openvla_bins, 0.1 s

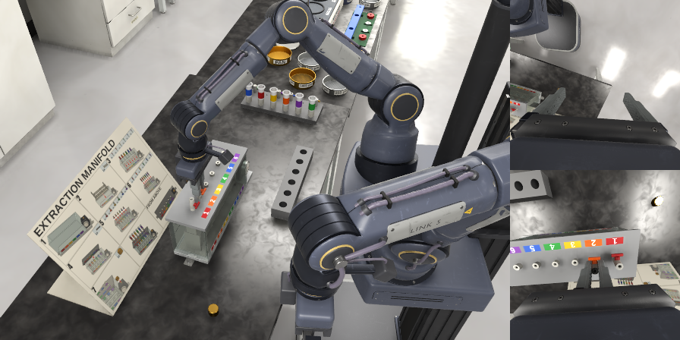R -144 46 1247, 0 70 71, -33 67 -66, 12. L 79 229 734, 0 70 71, -8 71 -70, 110. Base. Camera 1115, 0 -70 -71

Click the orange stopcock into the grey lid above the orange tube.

128 129 130 128 128 128 0 128 128 128 128 128 128 255 128 128 128
